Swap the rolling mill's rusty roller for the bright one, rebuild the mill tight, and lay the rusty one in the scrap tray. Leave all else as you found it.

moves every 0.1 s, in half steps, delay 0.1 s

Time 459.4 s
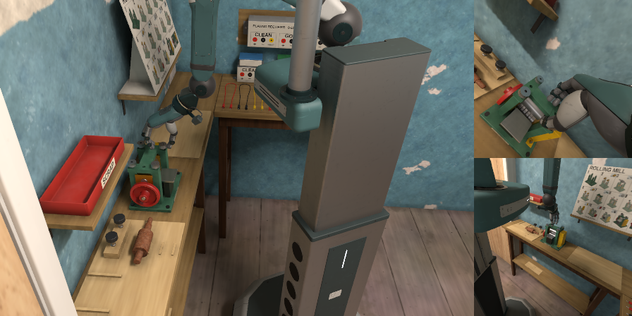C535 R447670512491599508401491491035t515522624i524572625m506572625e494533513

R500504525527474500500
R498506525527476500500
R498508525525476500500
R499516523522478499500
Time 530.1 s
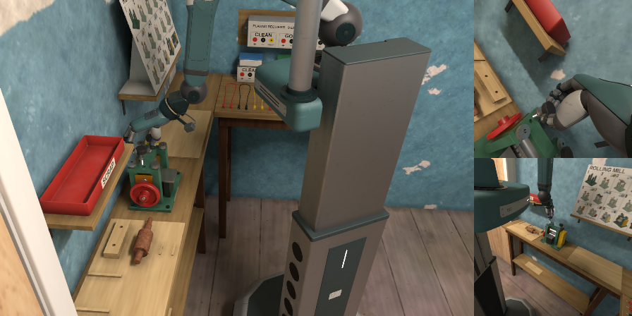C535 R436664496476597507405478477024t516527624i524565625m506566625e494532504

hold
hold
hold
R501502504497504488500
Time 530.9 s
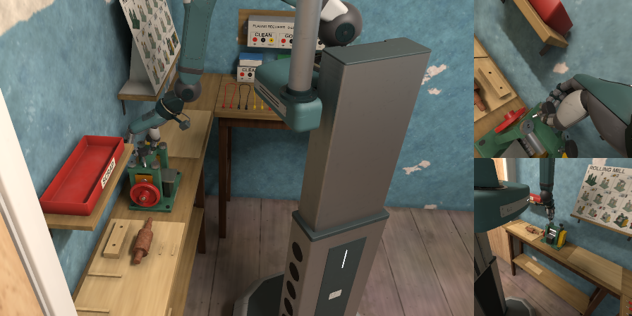C535 R436666497486599506403487481024t516527624i524565625m506566625e494533505

R495506503500500500500
R498508500
R500508500
R500504500
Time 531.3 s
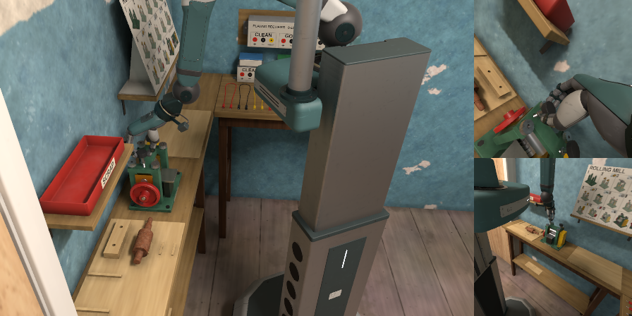C535 R435668497486599506403487481024t516527624i524565625m506566625e493534505

hold
Rt502526490
hold
hold
R502500500
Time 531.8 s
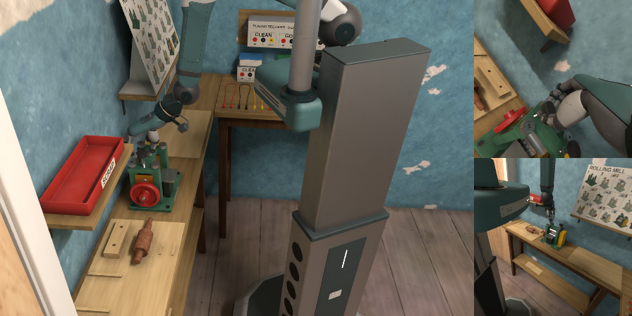C535 R435668497486599506403487481023t516527624i524565625m506566625e493535505

R502508500
R502516500
R502512500
hold
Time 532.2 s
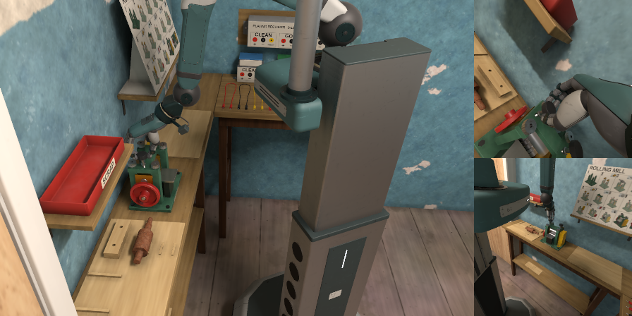C535 R435670497486599506403487481023t516527624i524565625m506565624e492536505

R499502502
hold
Rt500520494i498490498m500493498
Rt500507498i499497499m500497499
Rt500499500i500501500m500501500
R499502502t500497500i500503500m500503500
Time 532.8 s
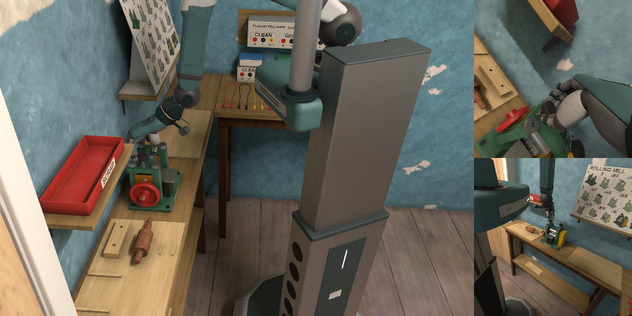C535 R435670497486599506403487481024t516526624i524566625m505565624e492537505

Rt500496500i500505500m500505500
Rt499492500i500509500m500510501
Ri500507500m501508501
Rt499496500
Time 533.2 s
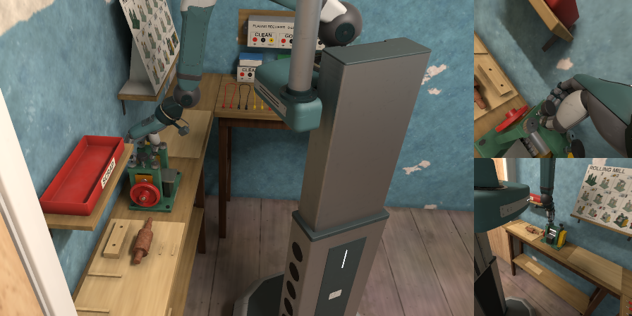C535 R435671497486599506403487481038t516520624i524573625m506572625e492537505

hold
Rt500501500
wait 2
R502480500
R505462503499502504500
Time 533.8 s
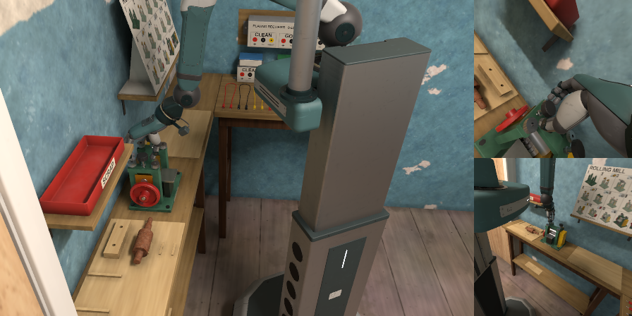C535 R435670497486599506403487481042t515518624i524576625m506575625e492537505

R513470509495506514500
R521488518491510521500
R526500520488512526500
R526506520488512526500
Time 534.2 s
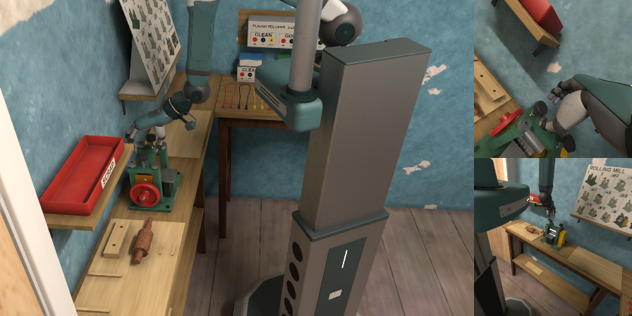C535 R438665500475597502404475488042t515518624i524576625m506575625e494533506

R520504516491510521500
R515504511493506514500
R508502506
R503500503499500502500
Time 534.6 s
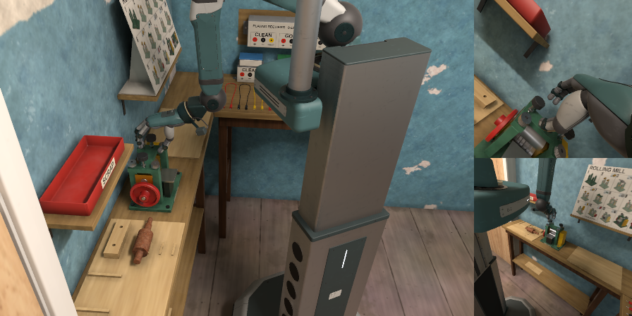C535 R442666502462592498408462495042t515518624i524576625m506575625e490539508

R500500502500500502500
hold
hold
Rt515508501i500511500m500505501
Rt540526494i501533496m500521503
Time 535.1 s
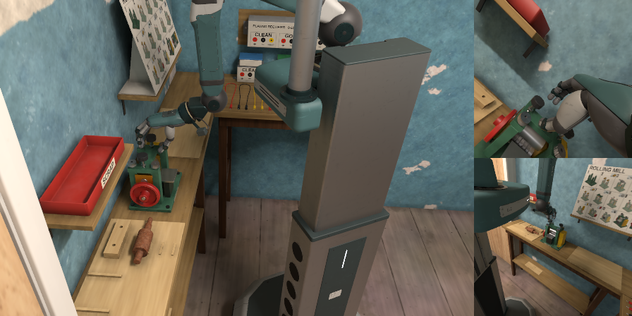C535 R441665503461592498408461495042t515518624i524576625m506575625e490540509

Rt551547478i502555482m499548498
Rt538562461i502551477m498561485
Rt503564454i501530482m498549480
Rt485545466i500512490m499527484
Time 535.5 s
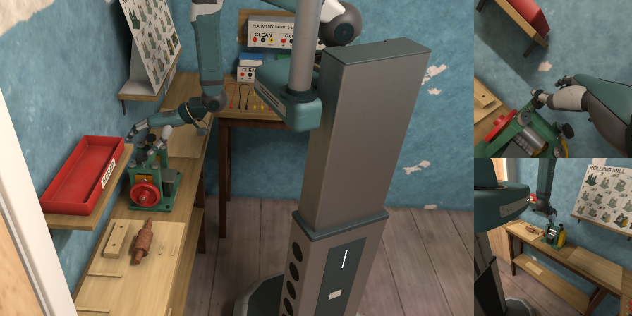C535 R441666503461592498408461495049t569560606i526627612m506620625e490540509

Rt486523482i500506493m499511491
Rt495504498i496494506m499499500
Rt499486510i491464523m499463516
Rt491470515i491430527m500414504
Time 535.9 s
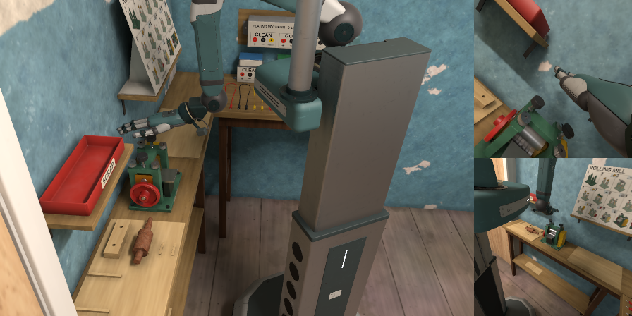C535 R441666503461592498408461495025t558603574i526639602m504647609e490540509

Rt478457510i495420515m502406469
Rt469456498i499447503m503436451
Rt475467493i500475497m502478461
Rt486483494i500492498
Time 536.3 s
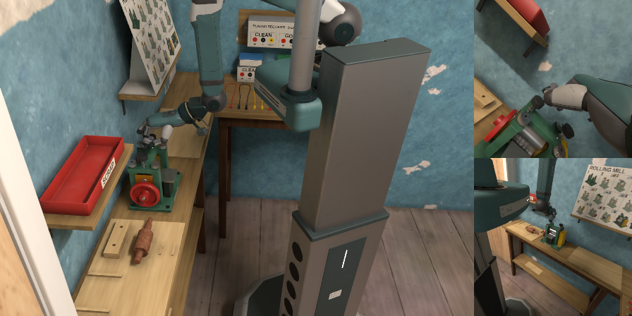C535 R441666503461592498408461495000t537564587i517559628m505547590e490540509

Rt494494498m500499495
R500502500t499498499i500497499
R500514500t498498499i500496499m500500499
R500524500
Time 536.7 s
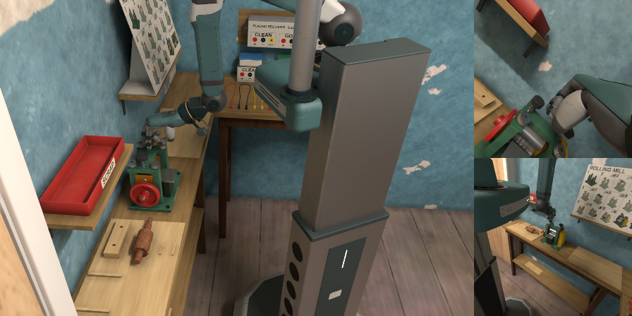C535 R441666502461592498408461495000t523546582i517551626m506543574e490540509

R500522500t498499499
R500514500
hold
hold
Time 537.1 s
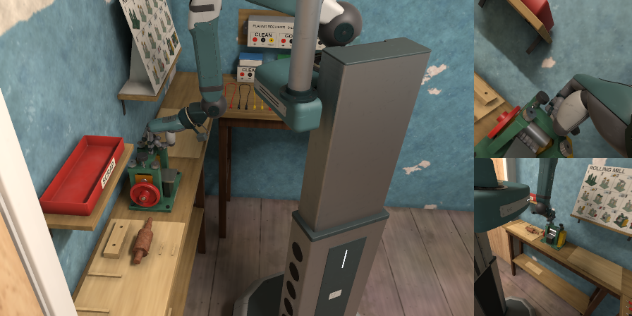C535 R441670502461592498408461495000t521544581i517548625m506544574e488545508

R500500500
hold
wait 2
R510500467500492500500
R511500437500486500500
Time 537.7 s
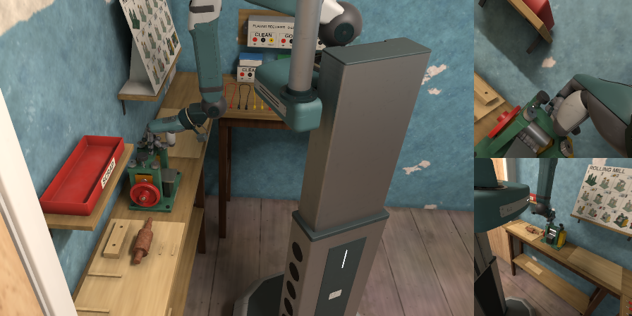C535 R442670502461592498408461495000t521544581i517548625m506544574e488545508

R487500439500488500500
R459500459500492500500
R452500489500498500500
R462500513500504500500
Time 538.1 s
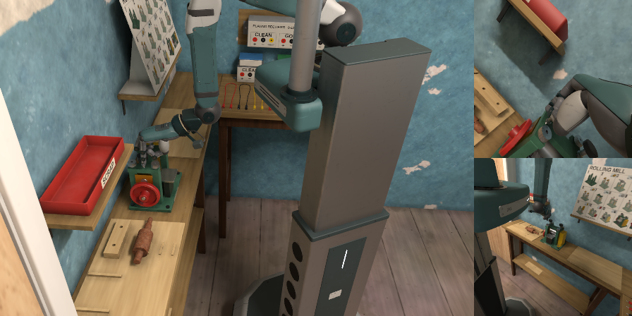C535 R437670491461592495409461487000t521544581i517548625m506544574e488545502

R478498526498506500500
R491498529498508500500
R500500533500506500500
R509500535500506500500
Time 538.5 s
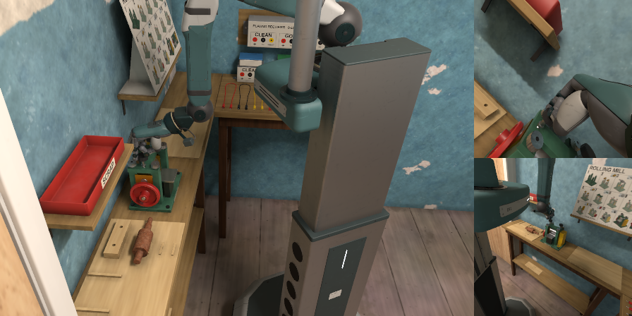C535 R432670496461592496408461492000t521544581i517551626m506544574e488545504

R520500530500506500500
R531500523
R542500510i502491497
R550500494i502490497
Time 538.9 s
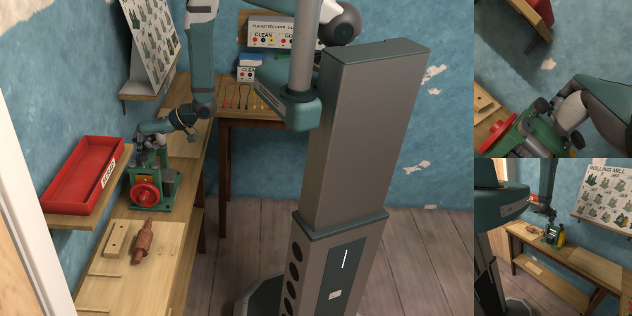C535 R436670502460592498408460495000t521544581i516555627m506544574e488545508

R545500466500492498500i502488496
R527500442502486500500i502491497
R488500445502488500500i500499500
R458500463500492500500i499503501
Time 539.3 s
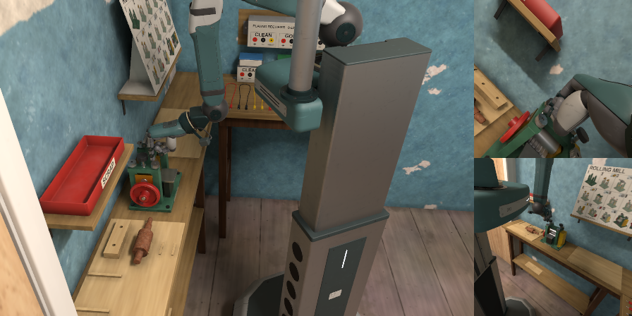C535 R442670494461592496409461489000t521544581i518544623m506544574e488545504

R452500491498500500500
R462500513498504500500
R478500526500506500500
R491500531500506500500
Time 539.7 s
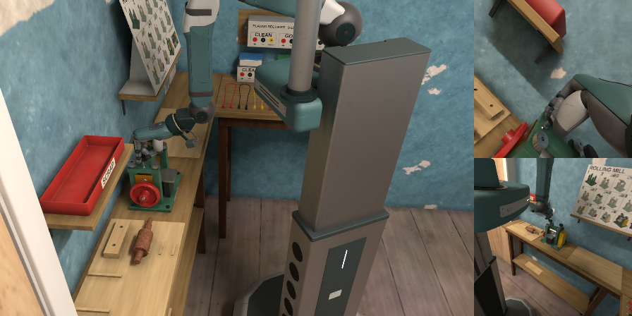C535 R433671493461592495409461490000t521544581i518546624m506544574e488545503

R500500535500506500500i500502501
R511500536500506500500i500501500
R524500531500506500500
R534500522i500496499
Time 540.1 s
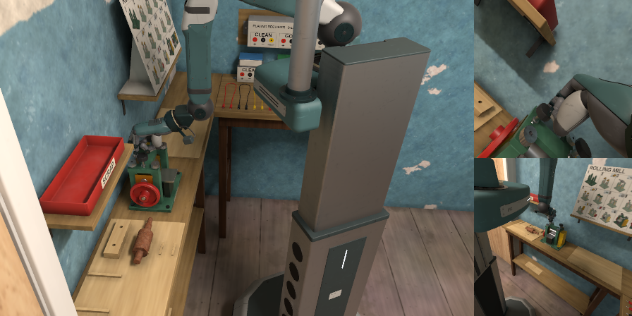C535 R432670500461592497408460494000t521544581i517553626m506544574e488545506

R543502508
R549502492500498498500i501494498
R543500465500492498500
R525500442500486500500i501494498
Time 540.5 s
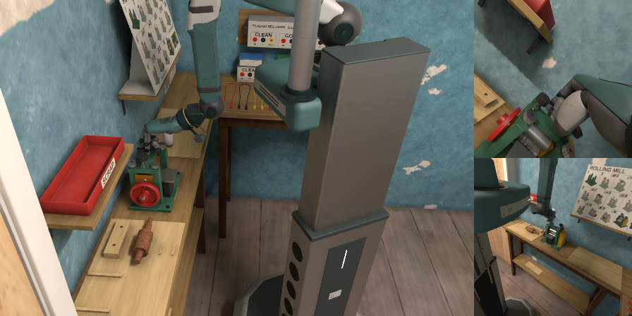C535 R441671501461592497408461495000t521544581i517550625m506544574e488545508

R490502443502488500500i500497499
R460500463500492500500i500500501
R452498491500498500500
R463500515500504500500
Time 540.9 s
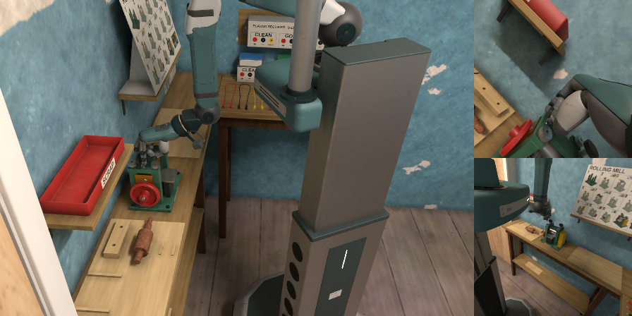C535 R437671491461592495409461487000t521544581i517547624m506544574e488545501

R478500526498506500500
R489500530500508500500
R500500535500506500500i500501500
R511498536500506500500
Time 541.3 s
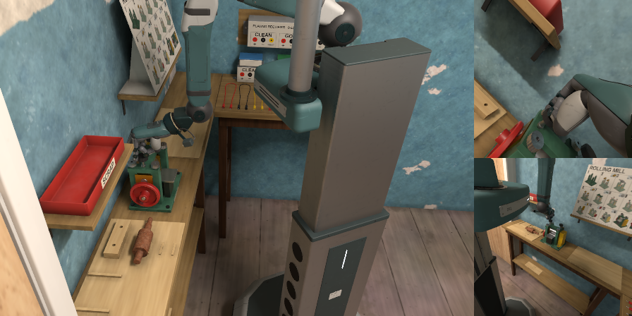C535 R432671496461592497408461492000t521544581i517550625m506544574e488546504

R524500529500506500500i500497499
R534502520i500495498
R546502509i501493498
R552502493i501493498
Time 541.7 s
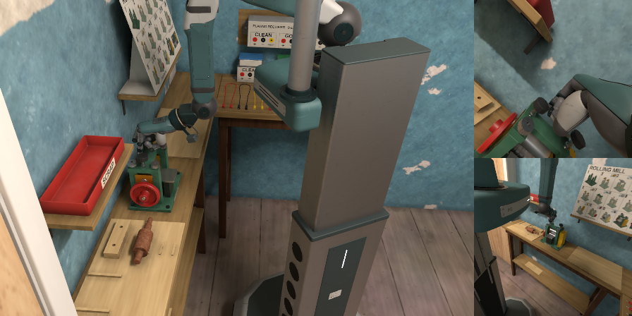C535 R436671502460592498408460495000t521544581i516553626m506544574e488545508

R543500465500492500500i501493498
R523500445500488500500i500499500
R487500448500488500500i500501500
R460500463500492500500
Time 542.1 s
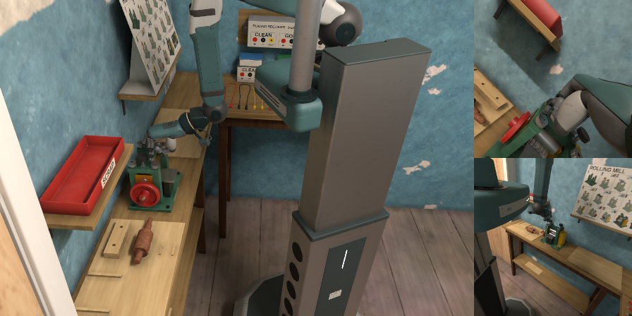C535 R442671494461592495409461490000t521544580i518546624m506544574e488545504

R454500491500498500500
R462500513500504500500
R476498527500506500500
R489498532500508500500
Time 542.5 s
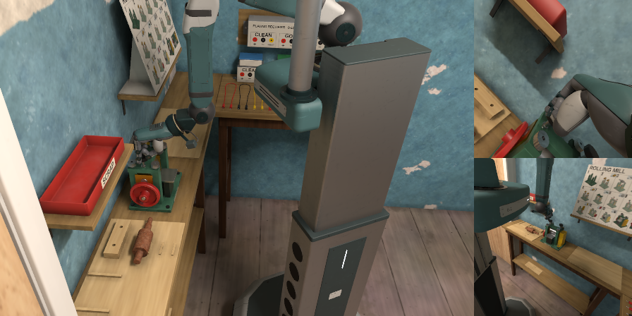C535 R433671493461592496409461489000t521544580i518545624m506544574e488546503

R500500535500508500500i499502501
R511500536500506500500i499502501
R524500531500506500500i500499500
R534500522i501496499
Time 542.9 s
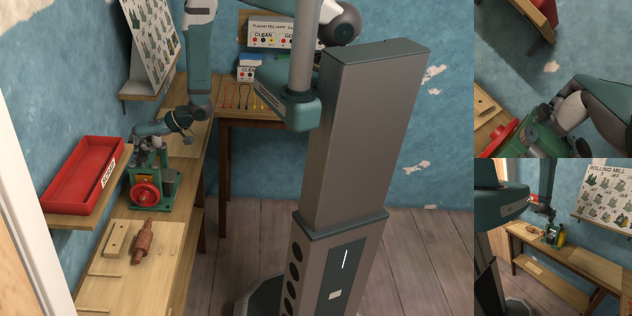C535 R433671500461592497408460494000t521544581i516554626m506544574e488546506

R542500512500502500500i501496499
R547500505i501494498
R533500500i501493498
Ri501494498
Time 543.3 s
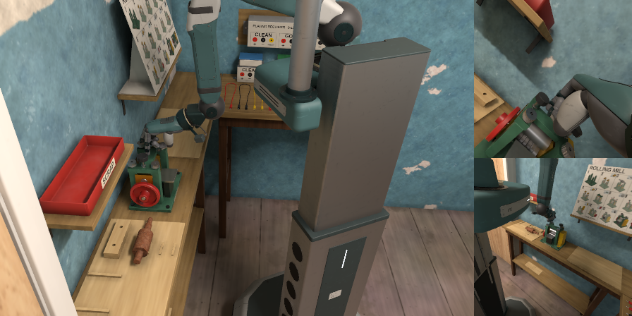C535 R441671502461592498408460496000t521544581i517550625m506544574e488545508

Ri500498500
R500500502
R503500497i500501500
R511500468500492500500
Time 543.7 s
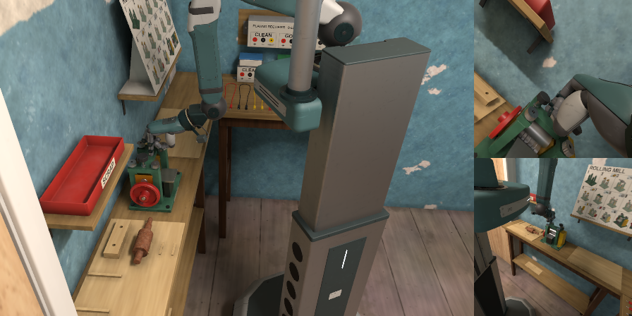C535 R441671502461592498408460495000t521544580i517547624m506544574e488546508

R510500442500486500500
R486500444500488500500i500502501
R460500463500492498500i500502501
R452500489500498498500
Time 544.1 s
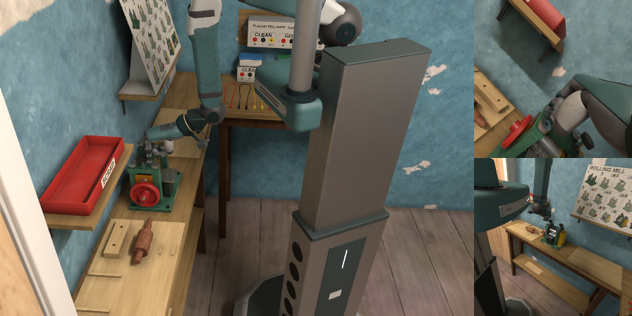C535 R440671492461592495409461488000t521544580i518546624m506544574e488546502

R460500512500504500500
R478500526500506500500
R491498529500506500500
R502500533500506500500
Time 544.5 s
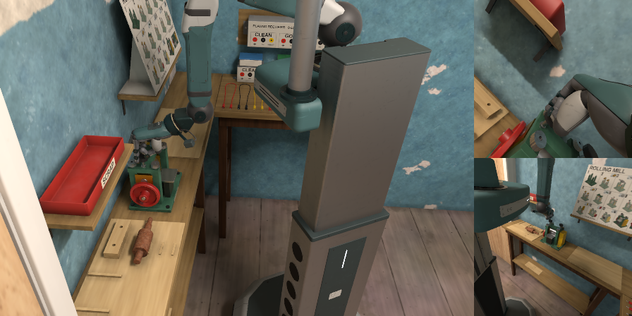C535 R432671494461592496408461490000t521544581i518549625m506544574e488546504

R509500535500508500500i500497499
R520500530500506500500
R532500523500504500500i500495498
R544500510
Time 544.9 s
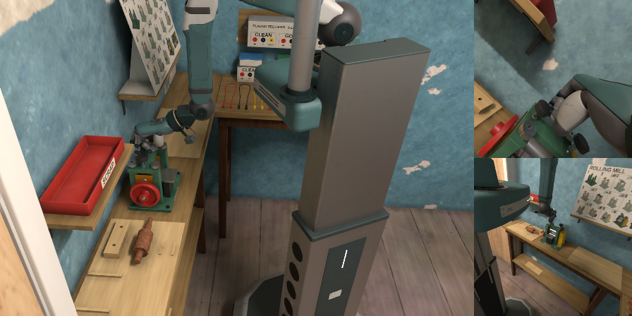C535 R434671501461592498408461495000t521544581i516554626m506544574e488546507

R550500494500498500500i501490497
R543500465500492500500i502486496
R525500442500486500500i501491497
R488500445500488500500i500499500
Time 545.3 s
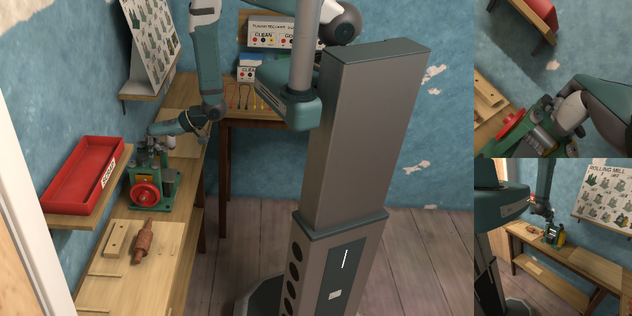C535 R442671497461592496408461492000t521544581i518545623m506544574e488546506

R458500463500492500500i499503501
R452500489500498500500
R462500513500504500500i500502501
R478498526500506500500
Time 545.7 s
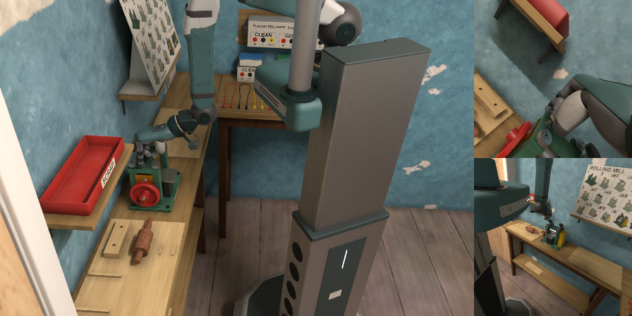C535 R434671492461592495409461488000t521544580i518546624m506544574e488546502

R491498531500508500500
R500500535500508500500
R508500533500506500500i500497499
R521500528500506500500i500497499
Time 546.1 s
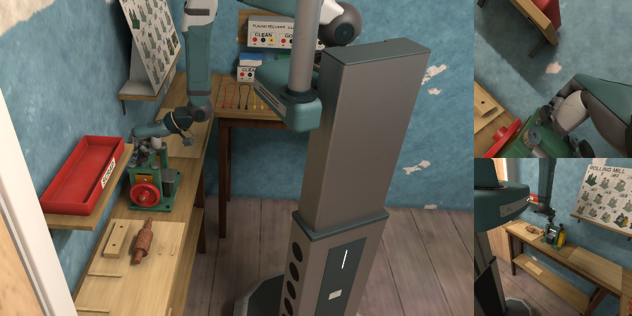C535 R432671498461592497408461493000t521544581i517553626m506544574e488546506

R532500521
R542500510i501492497
R548500494500498500500i501489497
R543500467500492500500i502486496
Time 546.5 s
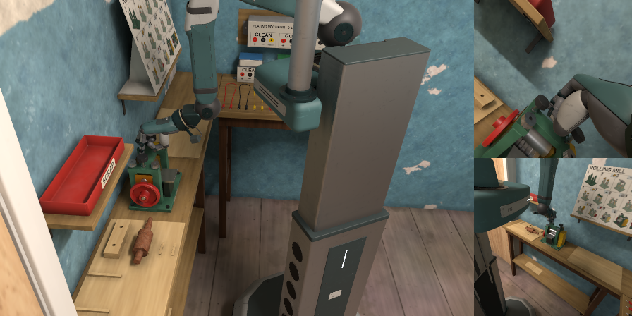C535 R438671502461592498408461495000t521544581i516556627m506544574e488546508

R527500442500486500500
R490500443502488500500i500498499
R459500461500492500500i500502501
R452500491498498500500i500502501
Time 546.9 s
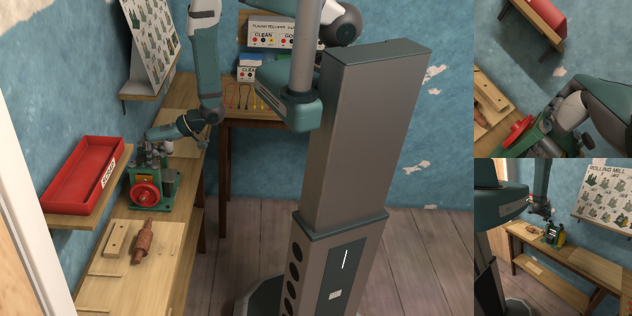C535 R440671491461592495409461488000t521544580i518545623m506544574e488546502

R463500515500504500500
R478498526500506500500i499502501
R489498532500508500500
R500500533500508500500
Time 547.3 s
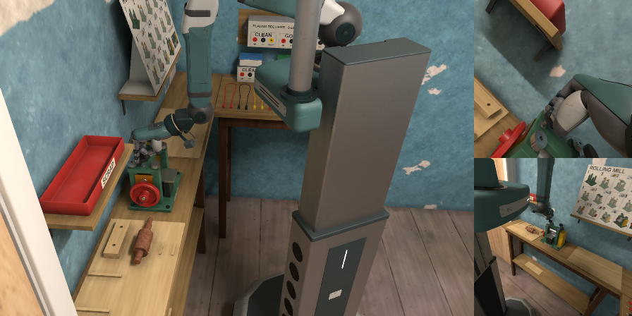C535 R432671494461592496409461491000t521544581i517549625m506544574e488546503

R511500534500506500500
R524500529500506500500
R534500520i501495498
R544502510
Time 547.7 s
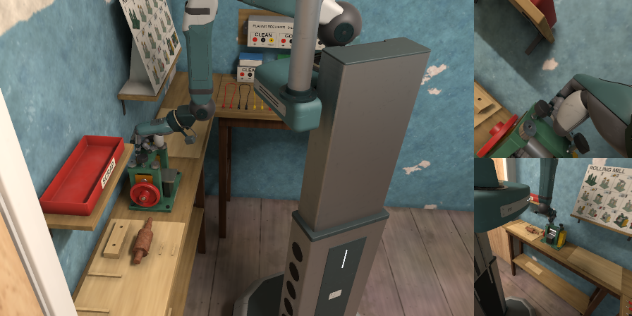C535 R434671501460592498408460495000t521544581i516554626m506544574e487546507

R550502494500498500500i501493498
R543502465500492500500i501493498
R523500445502488500500
R489500449500488498500i500501500
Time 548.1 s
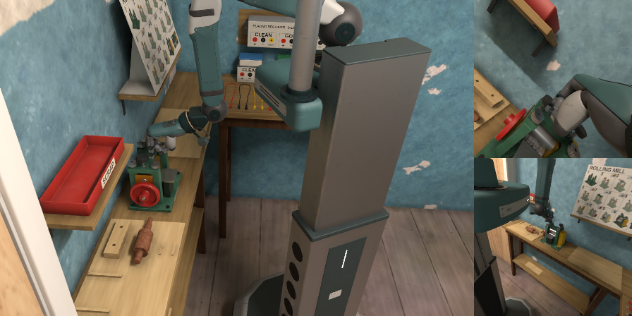C535 R442672497461592496409460492000t521544580i518546624m506544574e487546506

R460500463500492500500i500502501
R452500487500498500500
R460500514500504500500i500502501
R476498529500508500500
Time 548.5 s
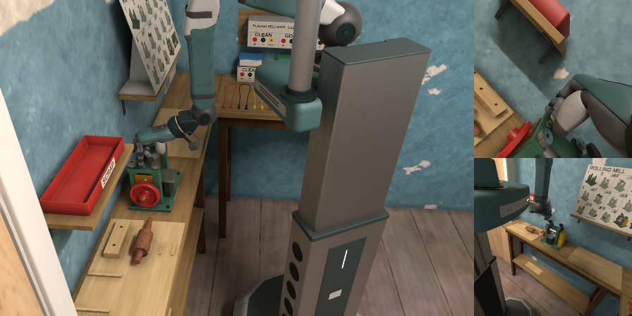C535 R434672491461592495409461488000t521544580i518547624m506544574e488546502

R490498533500508500500
R500500533500508500500
R510500533500506500500i500497499
R521500528500506500500
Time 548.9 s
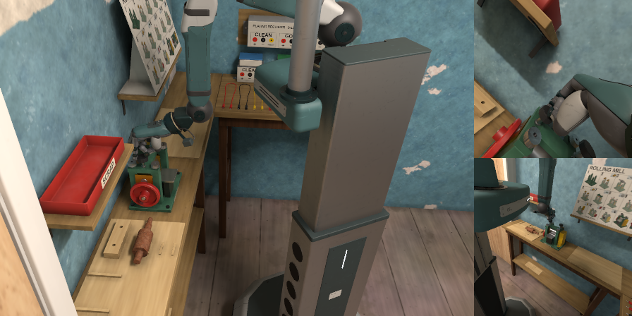C535 R432672498461592497408461493000t521544581i517552626m506544574e487547506

R532500523i500495498
R543500514i501492497
R549500506i501490497
R535500500500500500500i501490497
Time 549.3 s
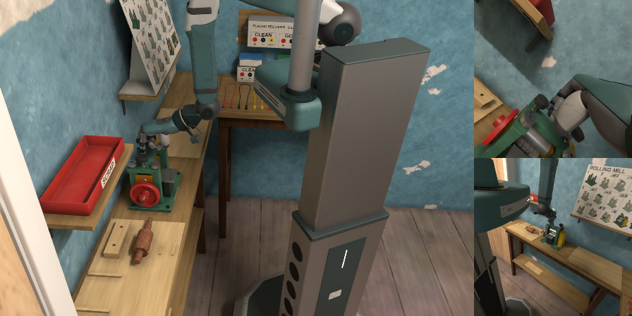C535 R438672502461592498408461496000t521544581i517551625m506544574e487546508

Ri500497499
Ri500501500
hold
R500496502
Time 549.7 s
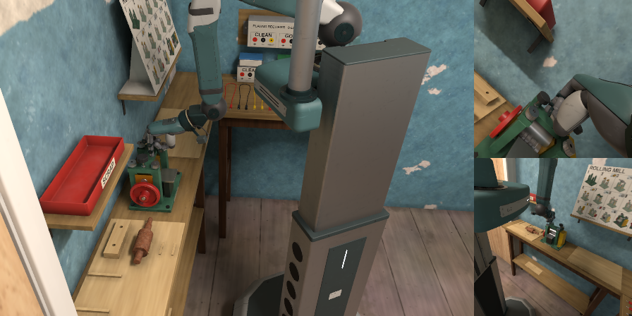C535 R441672502461592498408461495000t521544581i518546624m506544574e487546508

R501482506i500499500
R504468516502502501500
R508474539503506505500i500500501
R510486557506510507500i500502501
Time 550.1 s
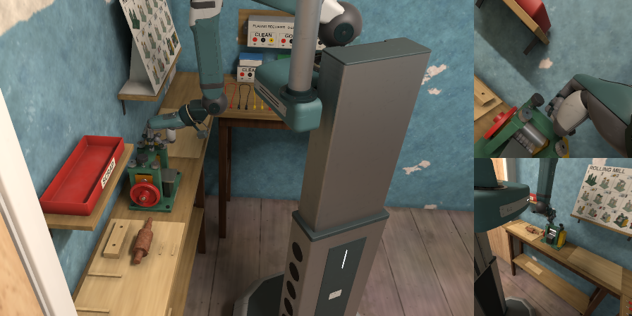C535 R442667505460591500409460496000t521544581i517546624m506544574e489543509

R510492557506510507500
R508494549506508507500
R507498552506510507500
R504502559508510506500
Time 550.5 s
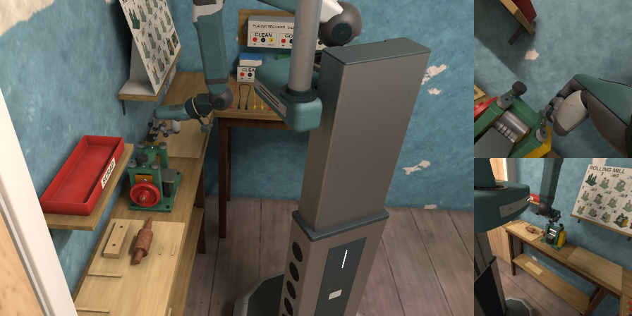C535 R443665517455589506411455501000t521544581i517548625m506544574e489542516

R503514553507508504500
R501524537505506503500
R500524518
R500516506500502502500
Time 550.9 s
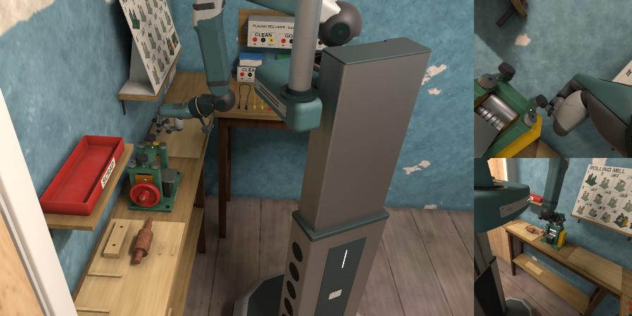C535 R444669526453587513412452504000t521544581i517548625m506544574e488547523

R500508502
hold
hold
hold
R502500468500492500500
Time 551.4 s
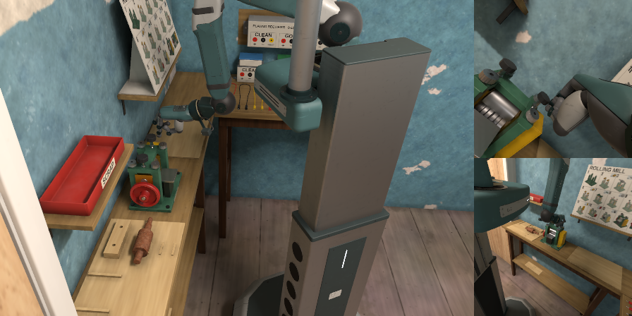C535 R444670527453587513413452504000t521544581i517548625m506544574e487550524

R502500440500486500500
R476500446500488500500
R451500469500492500500
R452500497500498500500
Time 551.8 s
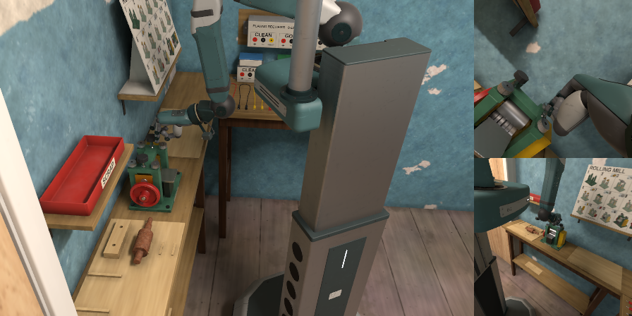C535 R442670518452587510413452498000t521544581i517548625m506544574e486550518

R464500521500504500500
R483500531500506500500
R498500532500506500500
R508500531500506500500i500498499
